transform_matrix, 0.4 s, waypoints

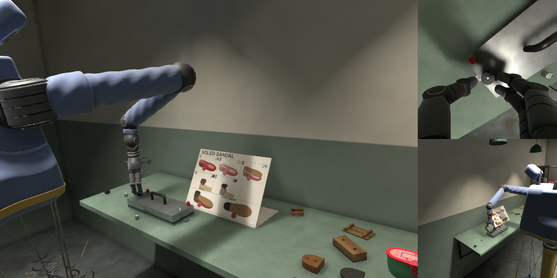R 628 51 86, 0 0 -100, -72 -70 0, 38, tips 0 -32 176, 15 30 177, -15 27 178. Base. Camera -291 -1168 620, 77 61 -20, 60 -79 -8
matrix: 0.698 -0.716 -0.002 0.628 -0.716 -0.698 0.001 0.051 -0.002 0.001 -1.000 0.086; gripper: 0.038; thumb: 0.000 -0.032 0.176; index: 0.015 0.030 0.177; middle: -0.015 0.027 0.178
base: 0.000 0.000 0.000

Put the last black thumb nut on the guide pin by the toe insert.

matrix: 0.863 -0.505 -0.005 0.630 -0.505 -0.863 -0.003 0.122 -0.003 0.005 -1.000 0.131; gripper: 0.046; thumb: 0.000 -0.035 0.177; index: 0.015 0.034 0.178; middle: -0.015 0.033 0.178
